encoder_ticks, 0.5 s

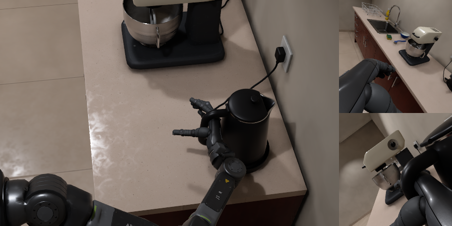R joints -34 56 35 71 -14 51 147, 360 -605 146, 65 75 -15, 76 -61 25, 94, tips 15 -13 123, 21 97 127, 4 95 125, -12 95 123, -30 92 108. L joints 65 33 -29 121 80 -81 78, 387 24 385, -21 -77 -60, -97 24 2, 96, tips 15 12 123, 21 -106 124, 4 -106 125, -13 -107 122, -28 -104 102. Torso joints 389. Camera -610 -364 1445, 60 -12 -79, -15 -99 3
1666,2684,2452,2859,1888,2624,3719,94,15,-13,123,21,97,127,4,95,125,-12,95,123,-30,92,108,2789,2429,1723,3428,2957,1125,2931,96,15,12,123,21,-106,124,4,-106,125,-13,-107,122,-28,-104,102,389

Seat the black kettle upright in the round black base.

1625,2665,2481,2913,1894,2550,3747,96,15,-13,123,21,105,125,4,105,126,-12,106,121,-28,104,102,2789,2429,1724,3428,2957,1125,2931,96,15,12,123,21,-106,124,4,-106,125,-13,-107,122,-28,-104,102,389
